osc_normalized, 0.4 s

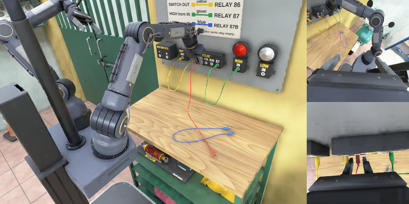R 702 -164 309, 46 0 -89, 0 -100 0, 28. L 296 175 566, 3 -82 -58, -85 -32 42, 110. Base. Camera -221 -779 783, 56 63 -54, 68 -72 -13

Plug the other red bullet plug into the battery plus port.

[-0.356, -0.040, 0.102, -0.001, 0.002, -0.115, 0.49, 0.000, 0.000, 0.000, 0.000, 0.000, 0.000, -1.00, 0.000, 0.000, 0.000]
